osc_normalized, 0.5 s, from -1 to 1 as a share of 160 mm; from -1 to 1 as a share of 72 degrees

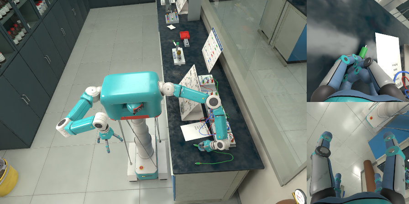R 401 -120 1176, 0 0 -100, 0 100 0, 126, tips 0 -73 123, 72 0 123, 0 72 123, -72 0 123. L 316 471 869, -35 -62 -70, -34 -61 71, 0, tips 0 -17 96, -2 0 118, 0 16 68, -15 0 124. Base. Camera 1050 222 2226, -67 -5 -74, 3 100 -8

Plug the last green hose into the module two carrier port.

[0.000, 0.000, 0.000, 0.000, 0.000, 0.000, -1.00, 0.000, 0.000, 0.000, 0.000, 0.000, 0.000, 0.000, 0.000, 0.000, 0.000, 0.000, 0.000, 0.002, -0.002, -0.020, 0.000, 0.000, 0.000, 1.00, 0.000, 0.000, 0.000, 0.180, 0.000, 0.087, 0.000, 0.000, 0.000, 0.000, 0.000, 0.000, 0.000, 0.000, 0.000]
